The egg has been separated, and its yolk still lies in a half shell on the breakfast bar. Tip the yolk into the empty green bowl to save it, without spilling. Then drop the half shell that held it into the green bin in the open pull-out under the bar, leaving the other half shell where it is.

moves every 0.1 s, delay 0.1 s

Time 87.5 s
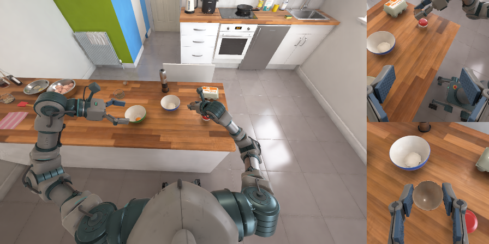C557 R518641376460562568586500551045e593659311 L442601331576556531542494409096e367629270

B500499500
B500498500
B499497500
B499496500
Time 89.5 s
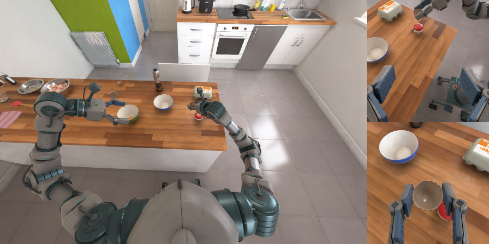C557 R518641376460562568586500551045e593659311 L442601331576556531542494409096e367629270

B500499500
B500498500
B499497500
B499496500
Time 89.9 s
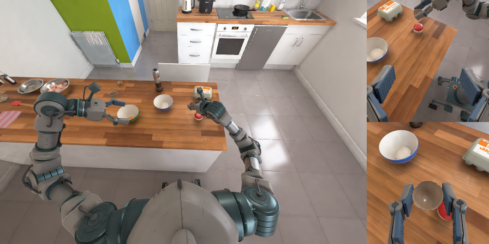C557 R518641376460562568586499551045e594659311 L442601331577556531542494409096e368629270

B499495500
B499494500
B499494500
B499493501
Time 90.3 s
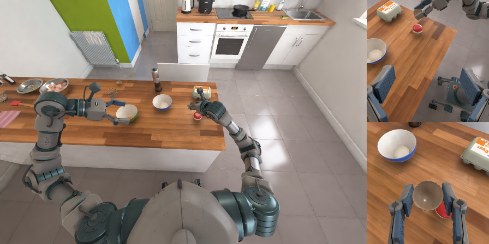C557 R518641376460562568586500551045e594659311 L442601331577556531542494409096e368629270

B498492501
B498490500
B498489500
B498488500
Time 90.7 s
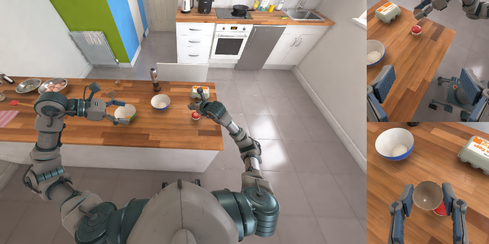C557 R518641376460562568586499551045e594659311 L442601331577556531542494409096e368629270

B497488500
B497488500
B497487500
B498486500
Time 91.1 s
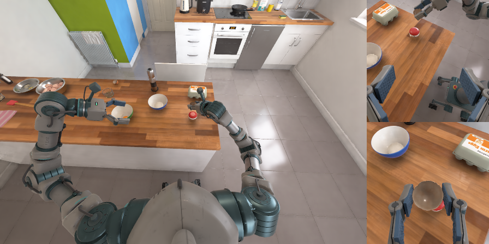C557 R518641376460562568586500551045e593659311 L442601331576556531542494409096e367629270

B497485500
B497484500
B497484501
B497484501
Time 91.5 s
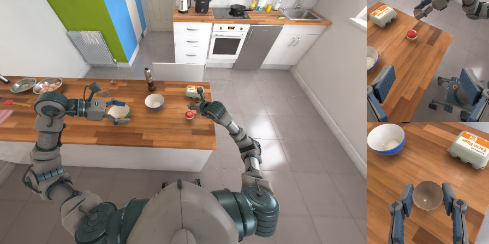C557 R518641376460562568586500551045e594659311 L442601331577556531542494409096e368629270

B497483500
B497483500
B496483500
B496483500
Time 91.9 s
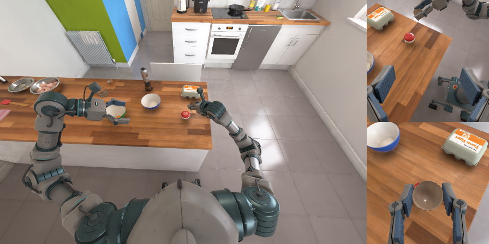C557 R518641376460562568586500551045e593659311 L442601331577556531542494409096e367629270

B497483500
B497483500
B497482500
B496482501
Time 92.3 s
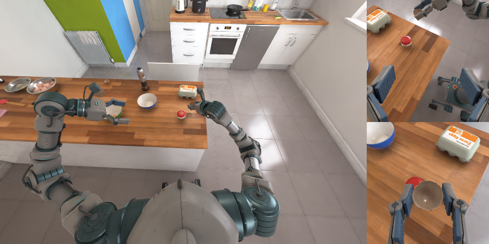C557 R518641376460562568586500551045e593659311 L442601331577556531542494409096e367629270

B496483501
B497483500
B497483500
B497484500
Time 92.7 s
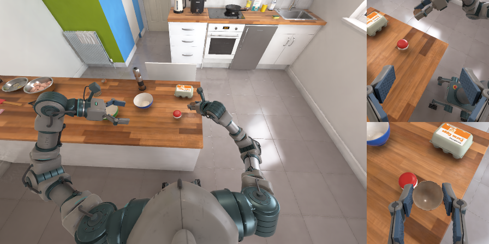C557 R518641376460562568586500551045e593659311 L442601331577556531542494409096e367629270

B497484500
B497485500
B497485500
B497486500
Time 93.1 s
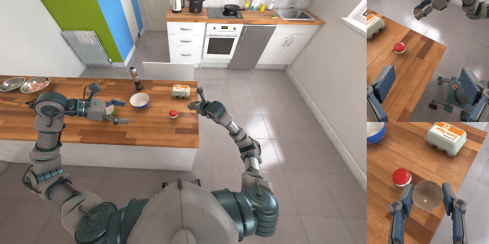C557 R518641376460562568586500551045e592659311 L442601331577556531542494409096e367629270

B497486501
B497487501
B498487500
B498488500
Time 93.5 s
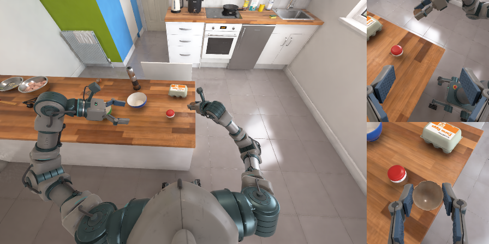C557 R518641376460562568586500551045e593659311 L442601331577556531542494409096e368629270

B498490500
B498491500
B498491500
B498492500
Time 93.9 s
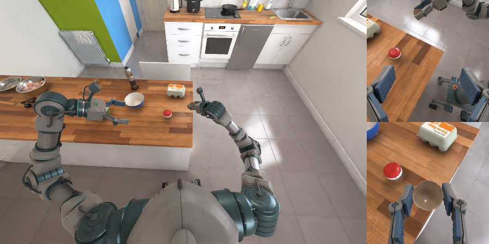C557 R518641376460562568586500551045e593659311 L442601331577556531542494409096e368629270

B498493500
B499494500
B499495500
B499496500
